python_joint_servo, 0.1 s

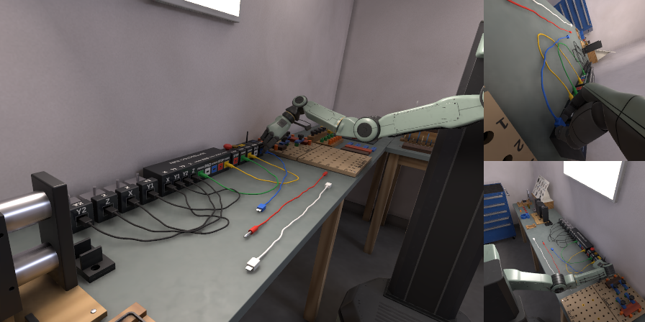R joints 103 57 45 44 -89 -115, 55 -767 43, 6 -49 -87, 99 11 0, 2, tips 22 43 148, 22 74 150, 9 54 75, -13 52 67. Torso joints 468. Base. Camera 1221 -160 425, -80 -50 -33, -56 83 9
arm.servo_j([1.797, 0.999, 0.787, 0.776, -1.547, -2.005])
arm.gripper.move(0.002)
arm.move_thumb(0.022, 0.043, 0.148)
arm.move_index(0.022, 0.074, 0.150)
arm.move_middle(0.009, 0.054, 0.075)
arm.move_ring(-0.013, 0.052, 0.067)
torso.move(0.468)
base.move(0.000, 0.000, 0.000)

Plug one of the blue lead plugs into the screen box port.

arm.servo_j([1.796, 1.037, 0.701, 0.774, -1.505, -2.039])
arm.gripper.move(0.000)
arm.move_thumb(0.024, 0.074, 0.135)
arm.move_index(0.027, 0.040, 0.135)
arm.move_middle(0.009, 0.054, 0.076)
arm.move_ring(-0.013, 0.051, 0.068)
